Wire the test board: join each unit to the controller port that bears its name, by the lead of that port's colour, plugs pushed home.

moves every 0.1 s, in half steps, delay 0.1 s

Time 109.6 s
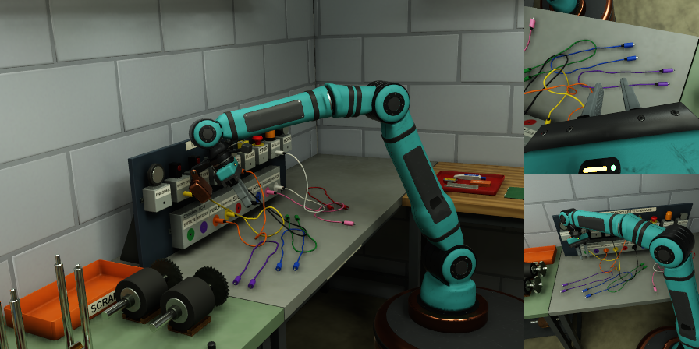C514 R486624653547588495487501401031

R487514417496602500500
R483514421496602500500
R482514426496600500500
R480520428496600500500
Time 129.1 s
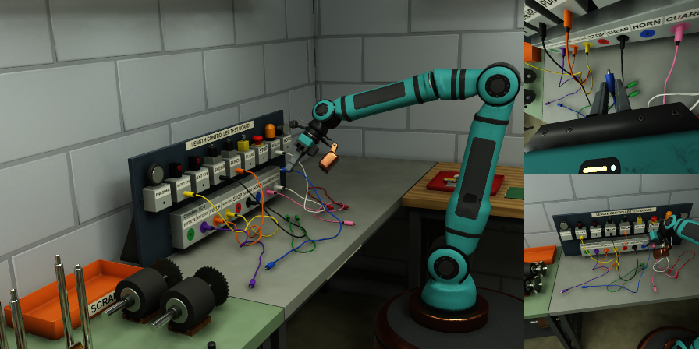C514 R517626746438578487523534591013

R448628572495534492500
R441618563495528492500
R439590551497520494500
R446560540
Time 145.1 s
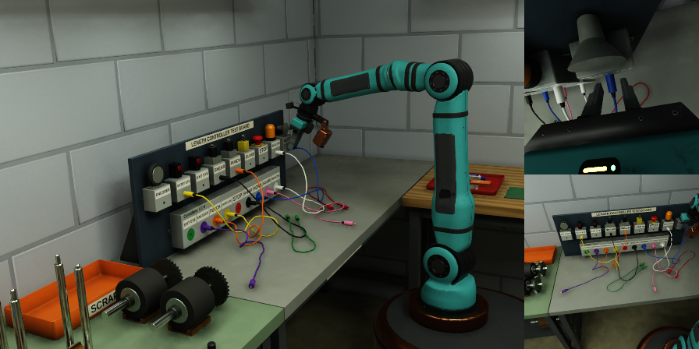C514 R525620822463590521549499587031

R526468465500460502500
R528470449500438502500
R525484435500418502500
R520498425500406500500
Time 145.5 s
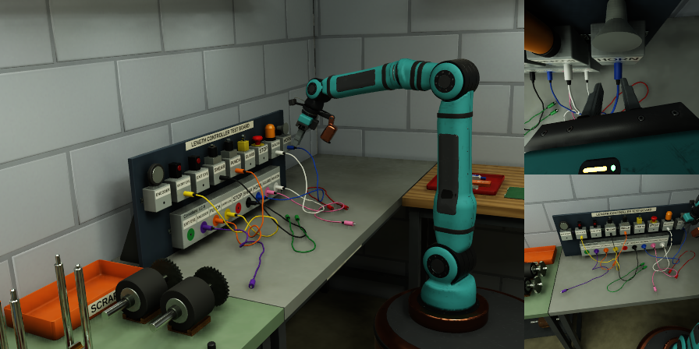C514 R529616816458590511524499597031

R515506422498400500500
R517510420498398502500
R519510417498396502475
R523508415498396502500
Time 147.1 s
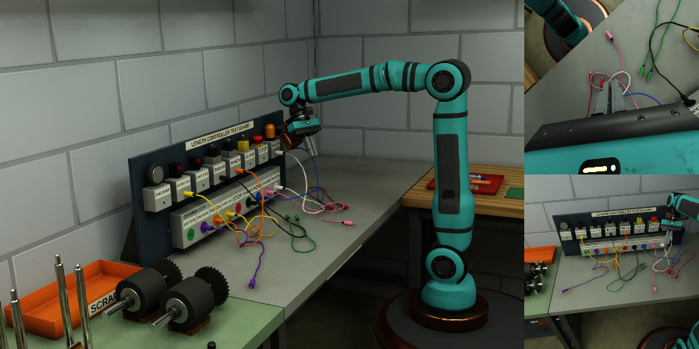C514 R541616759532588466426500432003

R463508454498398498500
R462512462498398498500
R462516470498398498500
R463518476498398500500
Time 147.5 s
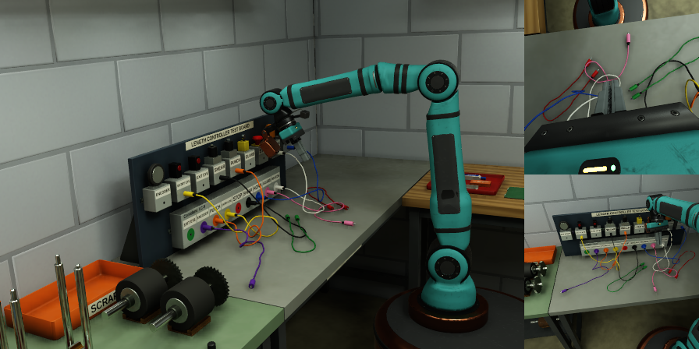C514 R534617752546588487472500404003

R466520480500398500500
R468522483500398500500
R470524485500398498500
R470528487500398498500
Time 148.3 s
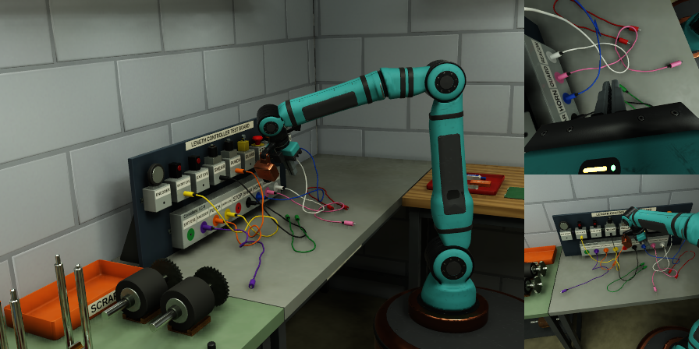C514 R522628746529587541582500443003

R470594485500406502500
R476616485500420502500
R483618490500442502500
R491604493500464500500
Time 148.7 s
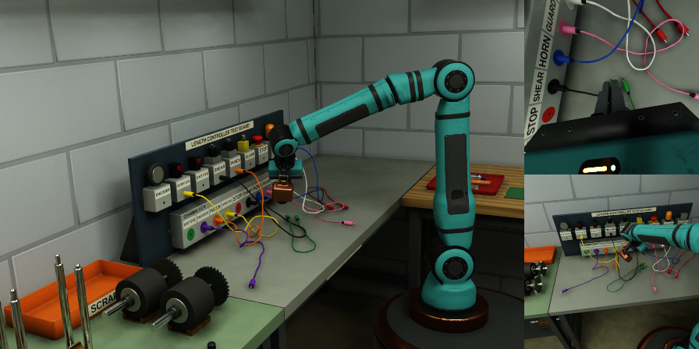C514 R517645744504586550600499494003

R498572496
R502544498498494502500
R502524500498498502518
hold
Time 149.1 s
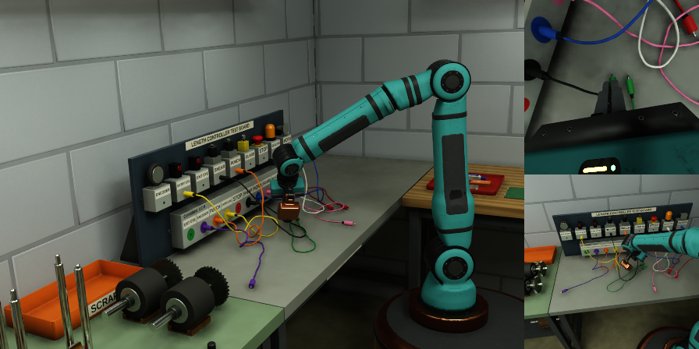C514 R516658743497586550600500506004

hold
hold
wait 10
R506500495490498499500
R507502491482496498500
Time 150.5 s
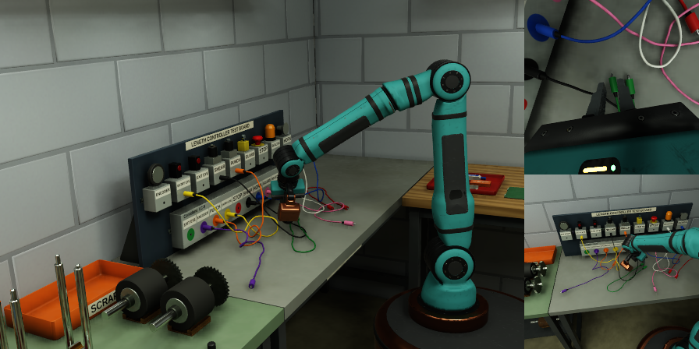C514 R516659743497587550600500506021

R507502491482496500500
R504502496
R502512498
R502522500500500500500
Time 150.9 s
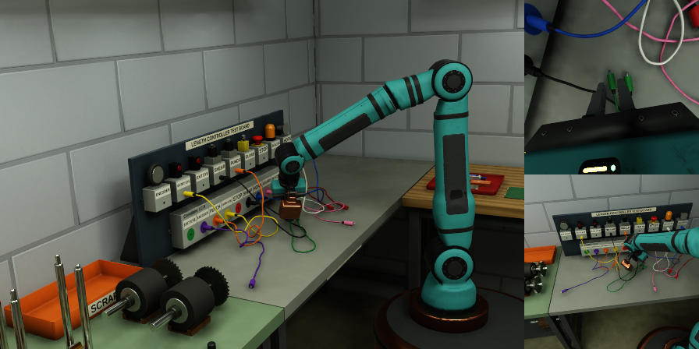C514 R516659742496591542600500508021

R502528500
R502524500
R502514500
R502506500
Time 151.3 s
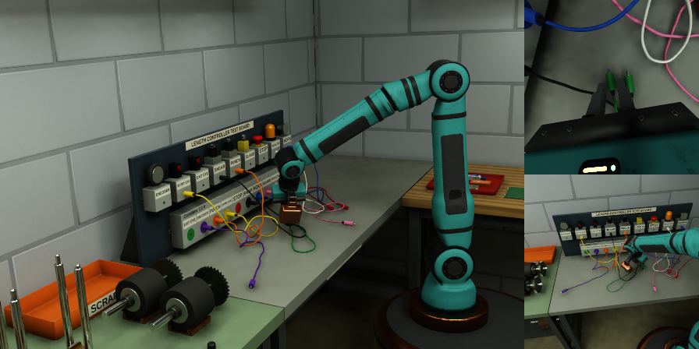C514 R516664742497591542600500508021

hold
hold
R502498500500500500479
hold
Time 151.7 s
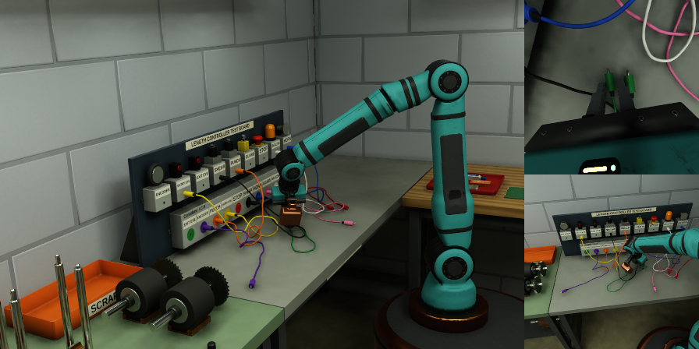C514 R516665742497591542600500508021

hold
hold
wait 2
R502474500
R502448500
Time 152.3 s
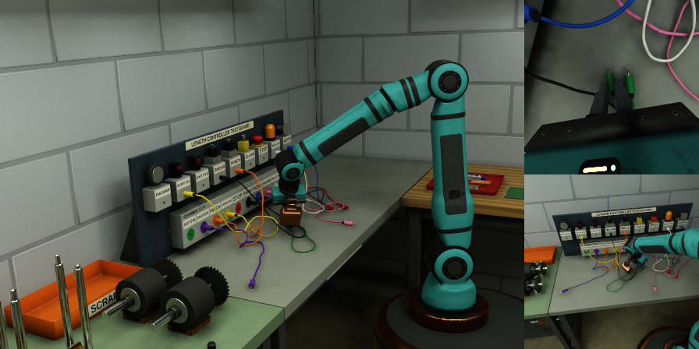C514 R516665742497591542600500508013

R500410498
R500386496500498500500
R493366489
R488358479500496500500
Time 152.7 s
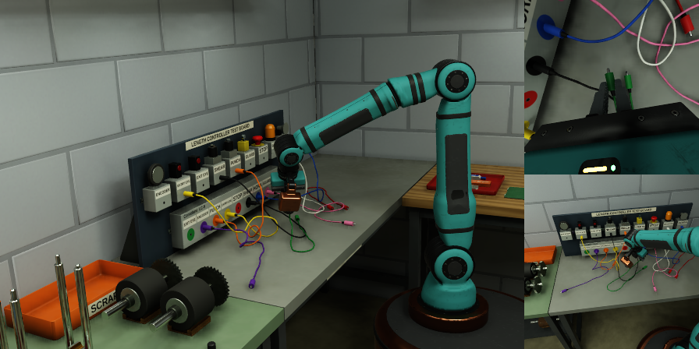C514 R516650741496591542600500509013

R474362463502494500500
R460372444502488500500
R443400418504478500500
R428428395504466502500
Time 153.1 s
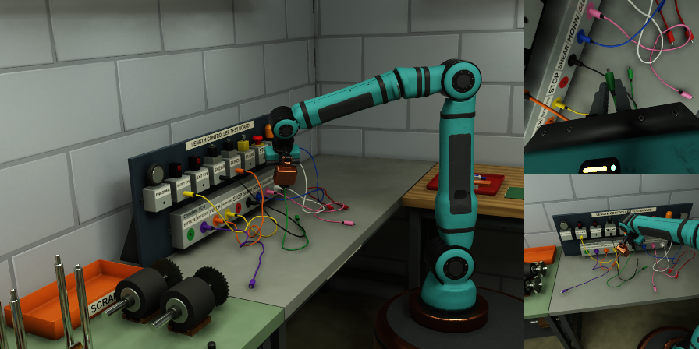C514 R511627734494590542599500513013

R416458383504452502500
R408472377504442504500
R399474385504436504500
R391468391505434506500
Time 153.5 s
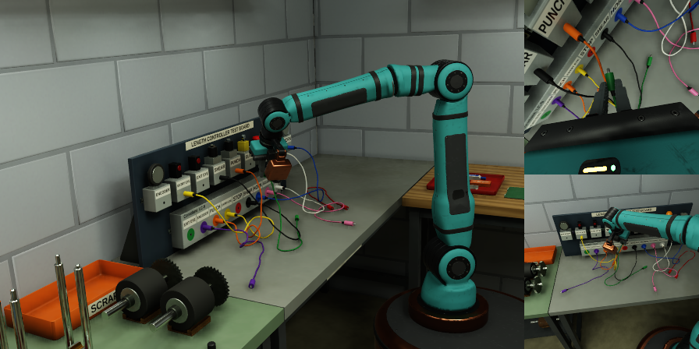C514 R496619714482589542591500541013

R382460402505436506500
R379458411505438506500
R379478411505444506500
R385508410503452506500
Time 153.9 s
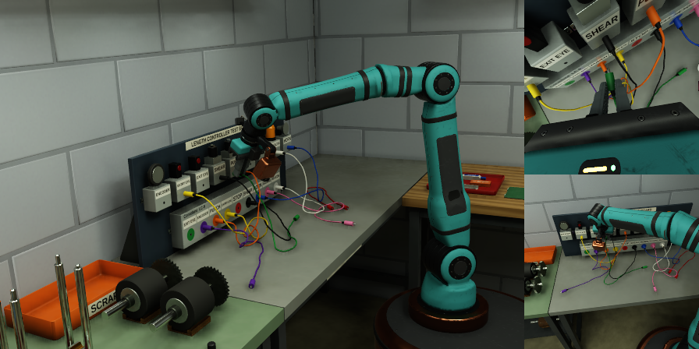C514 R475612698465587534570500572013

R407554410502462504500
R434590415500472504500
R459618424500482504500
R474632432500490502500
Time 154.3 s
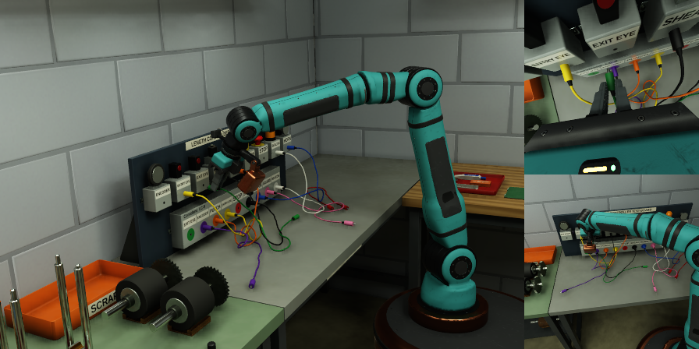C514 R459622682457586527553499585013

R478634444500494500500
R479628454498496500500
R475604473
R472574487
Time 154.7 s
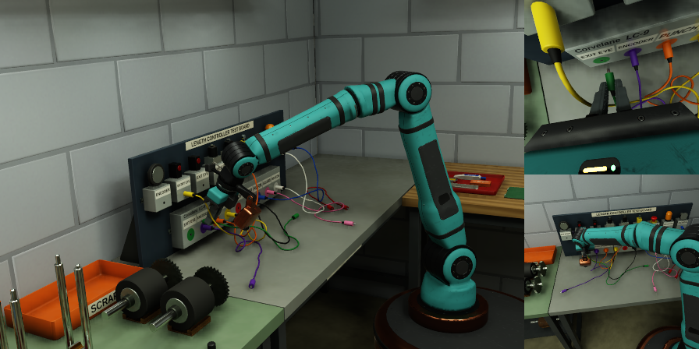C514 R454647672455586525550500587013

R476542499500498500500
R480520504
hold
hold
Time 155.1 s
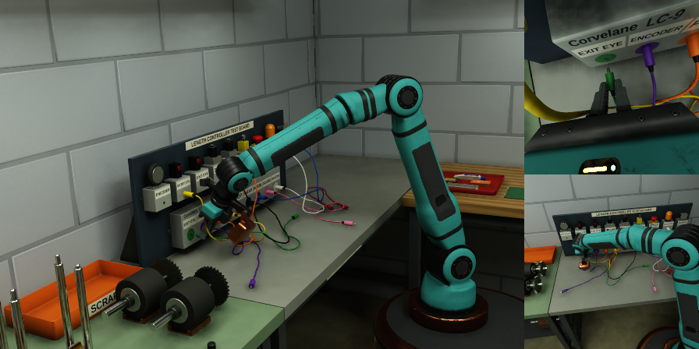C514 R450653672455586525549500587013

hold
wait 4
R491496505
R481496510
R479498512
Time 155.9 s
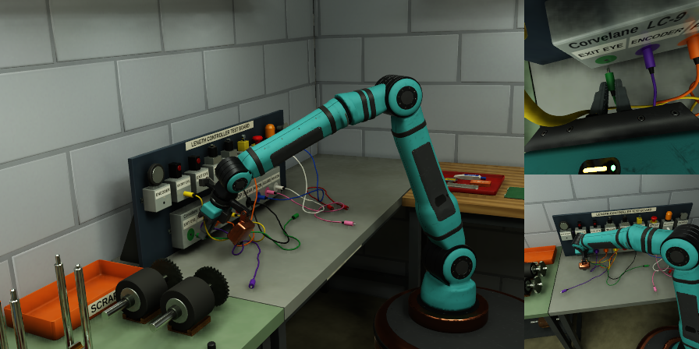C514 R449653673455586525549500587013

R483498510
R489496507
R487496508
R485496510
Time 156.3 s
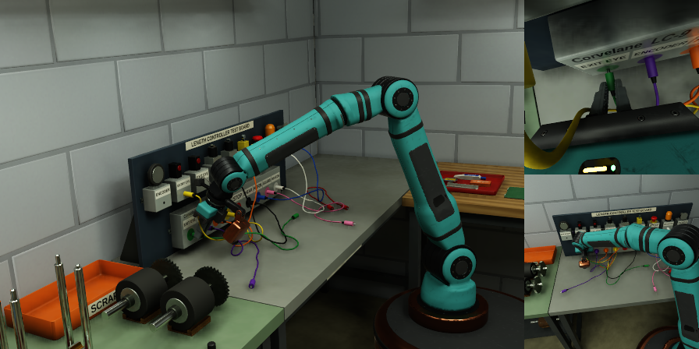C514 R446653674456586525549500587013

R485496510
R487496510
R489496507
R494496505
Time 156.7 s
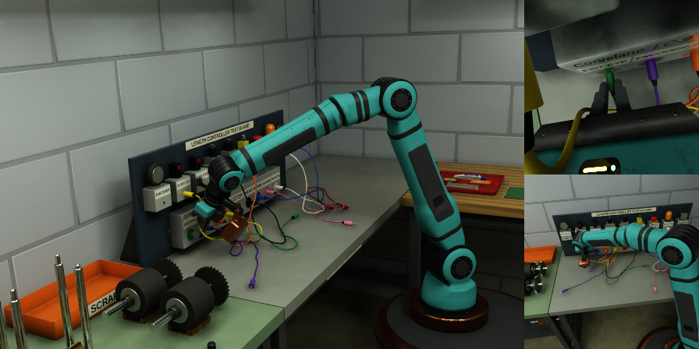C514 R445653675457587525549500587013

R502496500
R504496500
hold
hold
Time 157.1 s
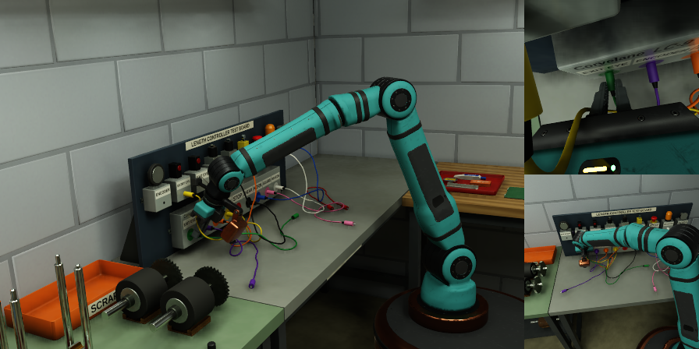C514 R444653675456586525549500587013

R502496502500502502518
hold
hold
hold
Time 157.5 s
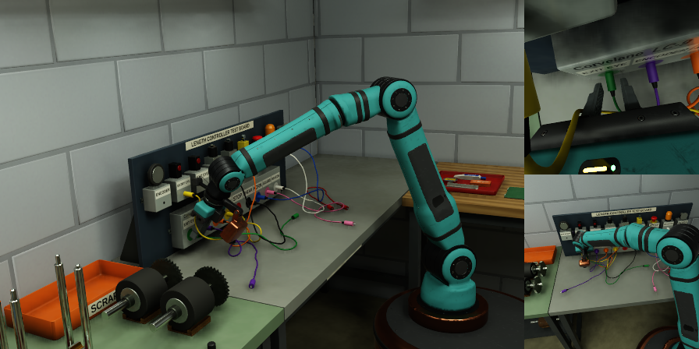C514 R444653675455586525549500587031

R510488497
R525472489
R544448481500502500500
R564426475500504500500
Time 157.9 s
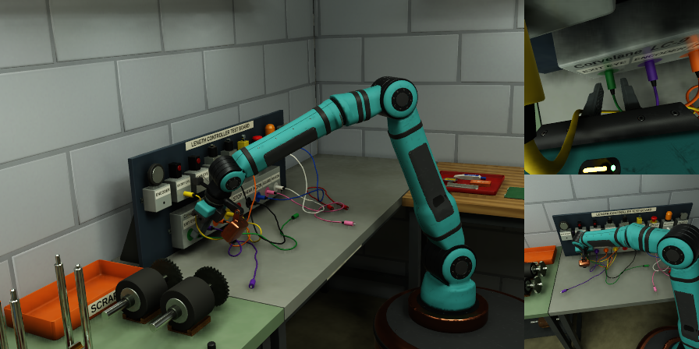C514 R446652675455586525549500587031

R580408475500508498500
R593396482500512498500
R601394501500518498500
R606400526498526498500
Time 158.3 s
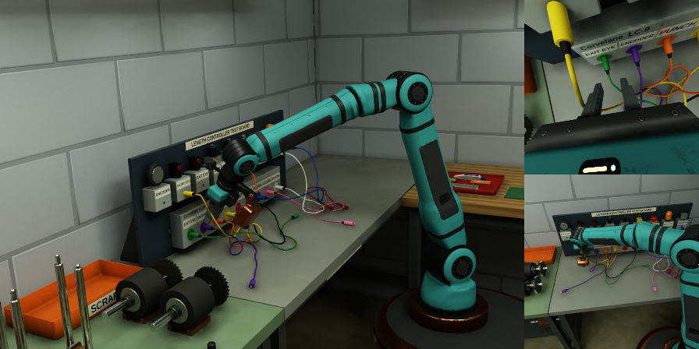C514 R458638671456586527553500585031

R607418560498536498500
R605440589498548498500
R599470612498560496500
R592494625498568496500
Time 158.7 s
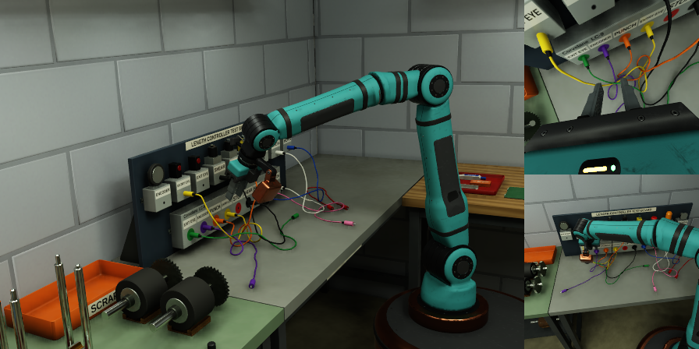C514 R476623678463586534568501573031

R589512629496574496500
R585522633498576496500
R585522633496576496500
R585520631496574498500
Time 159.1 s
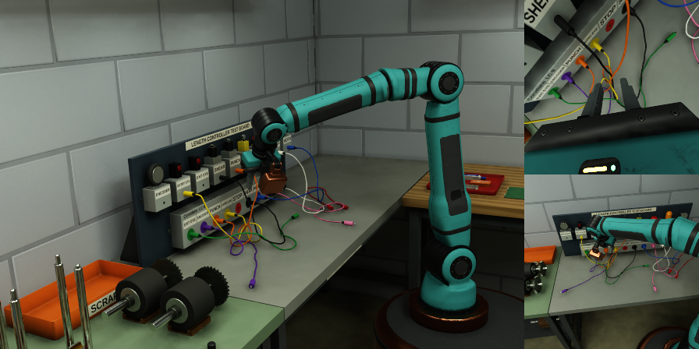C514 R493624703483588544594501534031

R587510629496572498500
R589502629498570498500
R589502629496570498500
R587508627496572500500
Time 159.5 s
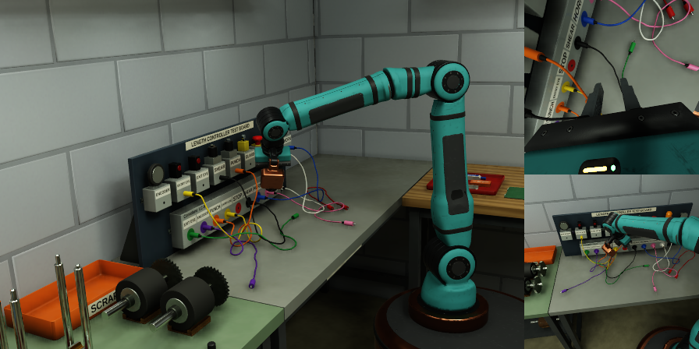C514 R506626722501589545600500497031

R577534612496566500500
R558578586498554500500
R539614558500536500500
R524632534500520500500
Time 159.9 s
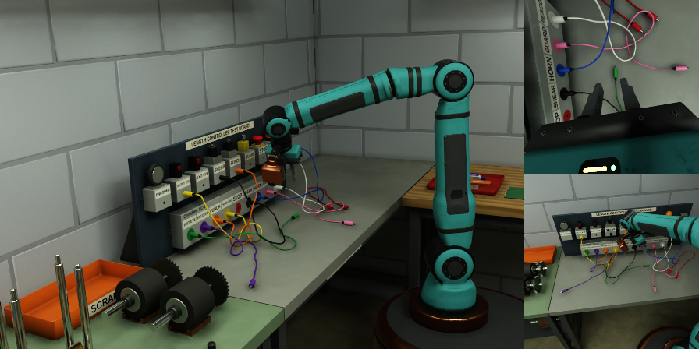C514 R520631742517591539591500459031

R514620517500510500500
R507598507
R504568502
R502542502
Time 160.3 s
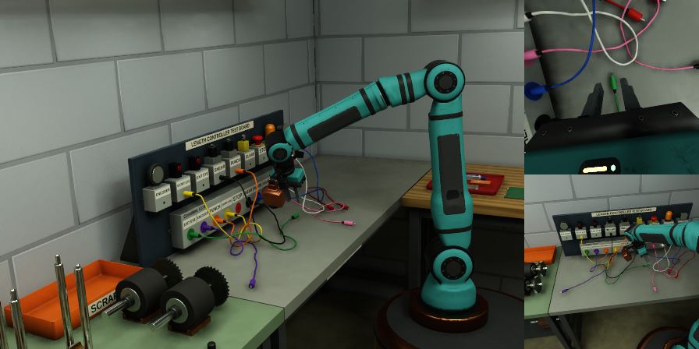C514 R523653746521590537587500450031

R502520500
hold
R502500500
hold
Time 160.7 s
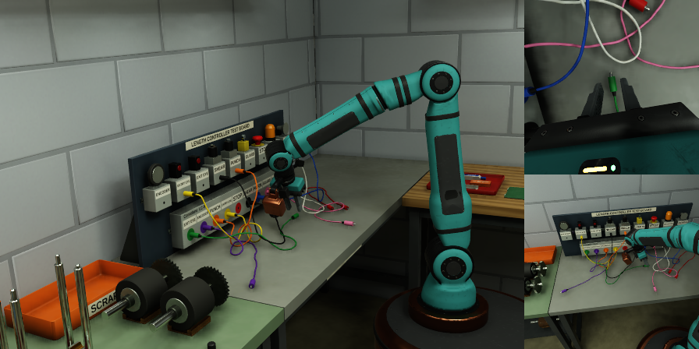C514 R523659746521591537587500450031

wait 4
R500504500500506500500
R500510498500510500500
R500522498
R500528498
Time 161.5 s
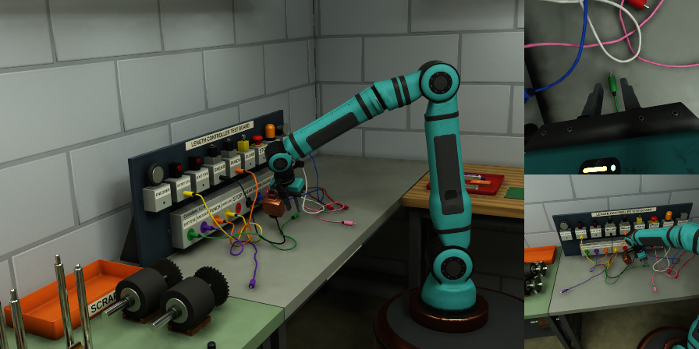C514 R523660746522591536585500448031

R502528500
R502524500
R502514500
R502506500
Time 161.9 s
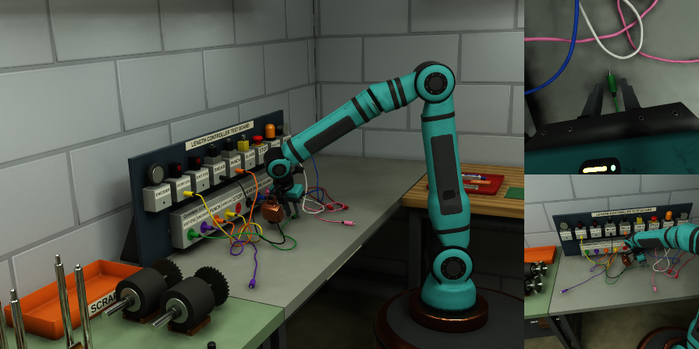C514 R522665746523590536585500447031

R502500500
R502498500500500502468
hold
hold
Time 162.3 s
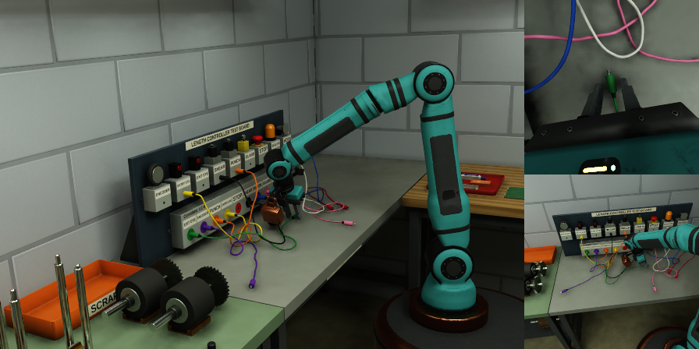C514 R522666746523591536585500447019

hold
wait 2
R502474500
R502448500
R502410498500496500500
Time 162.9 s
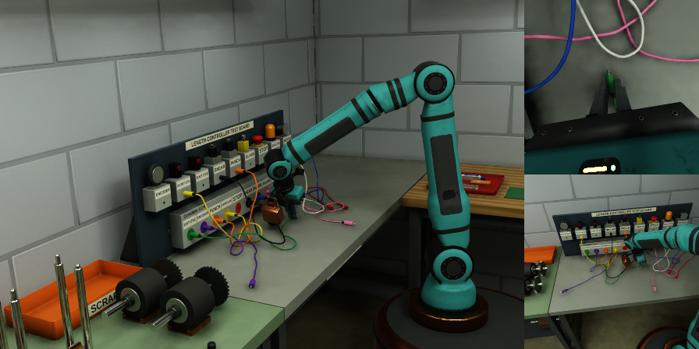C514 R522665746522591536585500447013

R502386496500494500500
R497366488500490500500
R491360475500484500500
R476374448500466498500
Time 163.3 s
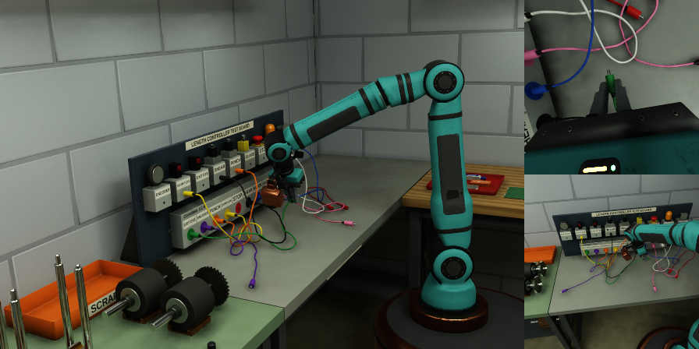C514 R522648745521591536586501449013

R459394420502448498500
R435424401502432500500
R415442391502422500500
R401452390500418500500
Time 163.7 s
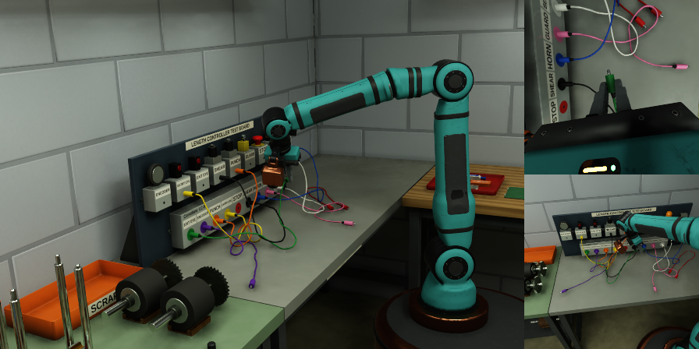C514 R513627731509590542598500480013

R393454391500418500500
R391454391498420502500
R391456391498420502500
R389468390500416502500
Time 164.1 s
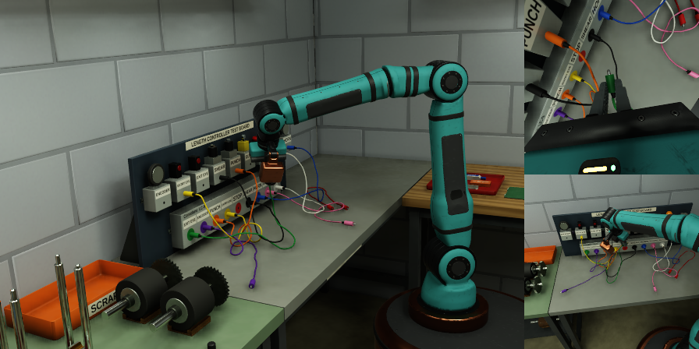C514 R495619712488590541596500528013

R385480392500412502500
R380502403500412502500
R382514421498416502500
R396522453498436502500
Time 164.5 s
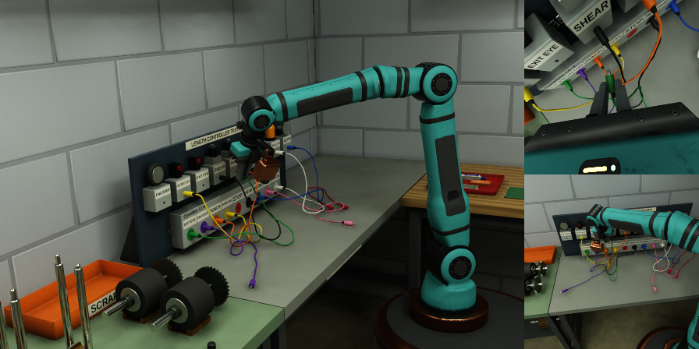C514 R477616696471590532574499567013

R418518483500458502500
R446510502500480502500
R469506508
R489500505
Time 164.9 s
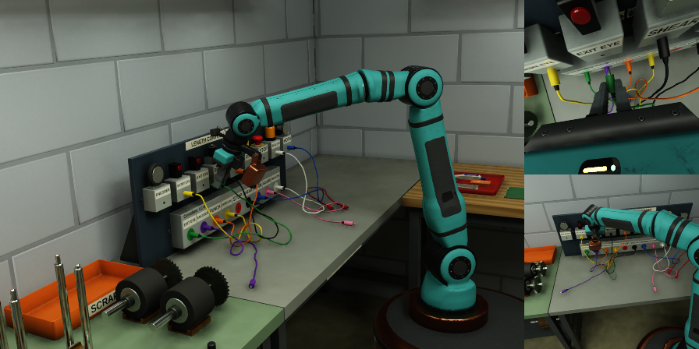C514 R461620690463590522550500586013

hold
hold
hold
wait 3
R491496505500498500500
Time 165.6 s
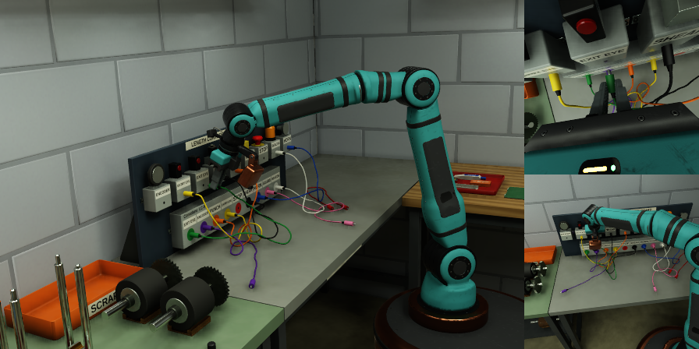C514 R459620691462590522550500587013

R481496510
R477496513
R483496510
R489494509500500502500
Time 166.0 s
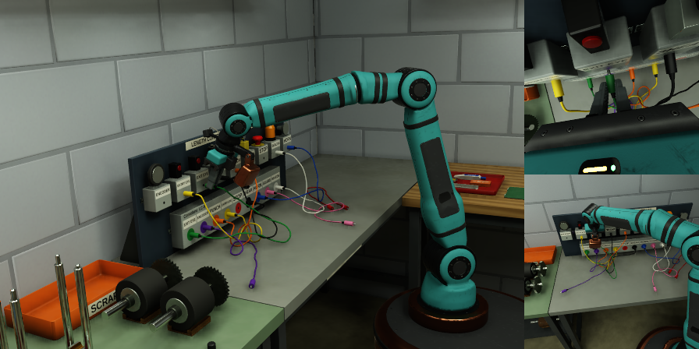C514 R456620693462590521549500587013

R489496507
R487496510
R485496510
hold
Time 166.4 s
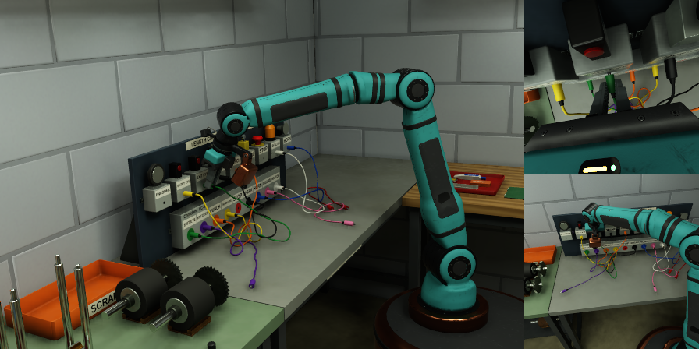C514 R455620693463590521549500587013

hold
R498496500
R502496500
R504496498
hold
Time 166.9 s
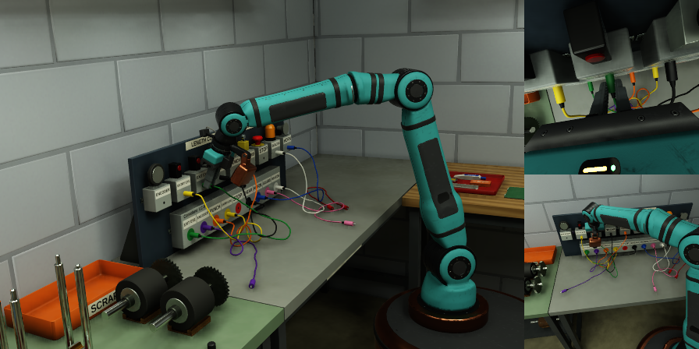C514 R454620694462590521549500587013

hold
R504496500500500502518
hold
hold
